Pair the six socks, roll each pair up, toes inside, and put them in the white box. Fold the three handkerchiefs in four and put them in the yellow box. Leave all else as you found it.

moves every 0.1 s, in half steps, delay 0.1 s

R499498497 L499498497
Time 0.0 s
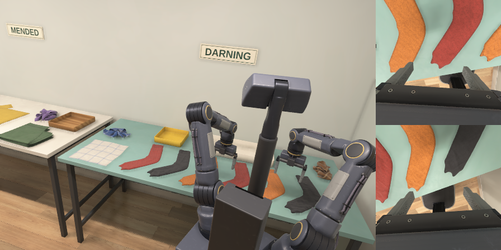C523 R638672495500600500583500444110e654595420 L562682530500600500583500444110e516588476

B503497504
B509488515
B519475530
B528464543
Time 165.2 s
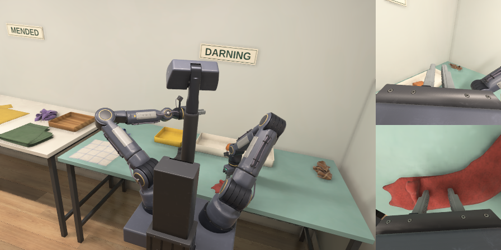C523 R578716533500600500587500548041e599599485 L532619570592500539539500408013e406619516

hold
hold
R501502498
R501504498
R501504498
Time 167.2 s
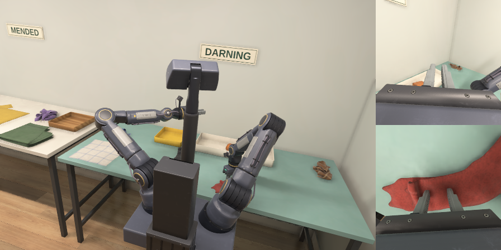C523 R578717533500600500588500548039e599599485 L532619570592500539539500408013e406619516

hold
R499504497500500500497
hold
R499502497500500500497
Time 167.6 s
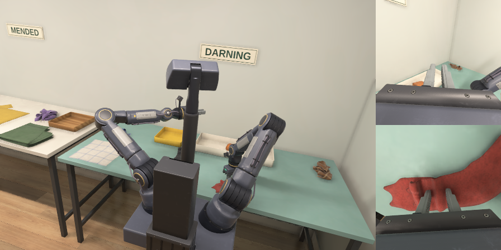C523 R578717533500600500588500548032e599599486 L532619570592500539539500408013e406619516

hold
R501504498500500500497
hold
R501504498500500500497
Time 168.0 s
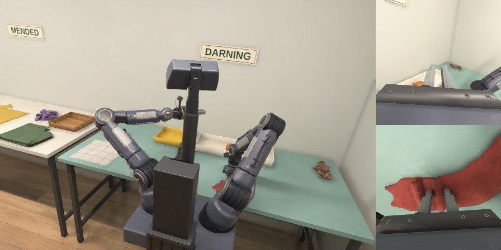C523 R578717533500600500588500548027e599599486 L532619570592500539539500408013e406619516

hold
R501502496500500500497
hold
R499504497500500500497
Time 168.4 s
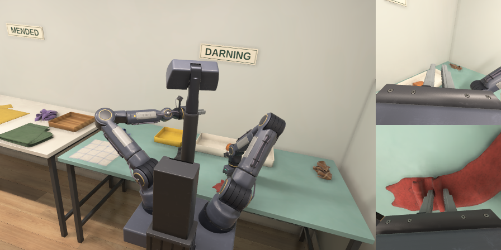C523 R578717533500600500588500548021e599599486 L532619570592500539539500408013e406619516

hold
R501504498500500500497
hold
R501504498500500500497
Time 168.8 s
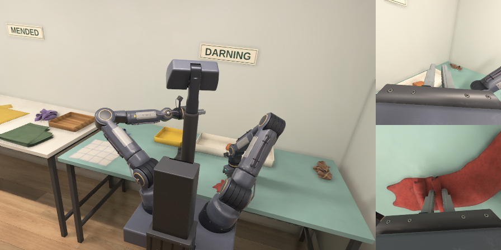C523 R578717533500600500588500548016e599599486 L532619570592500539539500408013e406619516

hold
R501504496498500499497
hold
R499502497500500500497
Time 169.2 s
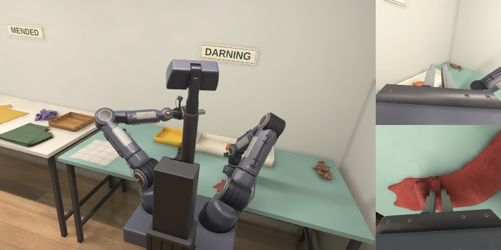C523 R578717533500600500588500548011e598599486 L532619570592500539539500408013e406619516

hold
R501504498500500500497
hold
hold
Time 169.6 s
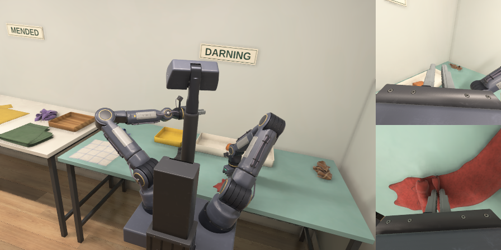C523 R578717533500600500588500548005e598599486 L532619570592500539539500408013e406619516

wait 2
R501504498500500500508
R503504499
hold
R504504498
R504504498
